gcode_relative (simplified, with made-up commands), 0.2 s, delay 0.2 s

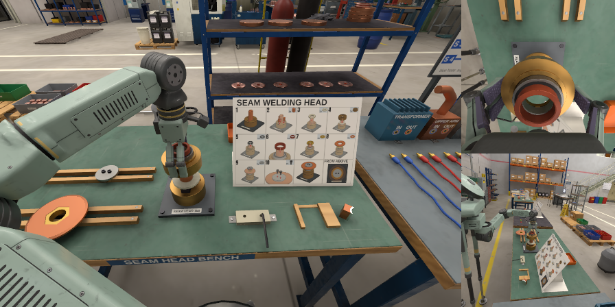R 671 107 158, 0 0 -100, 100 -2 0, 109. Base. Head -4 40. Camera 242 -5 537, 76 -5 -64, -6 -100 0

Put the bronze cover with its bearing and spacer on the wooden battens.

G91 G1 X15.8 Y32.0 Z-0.6 A0.0 B0.0 C0.0 S99.1
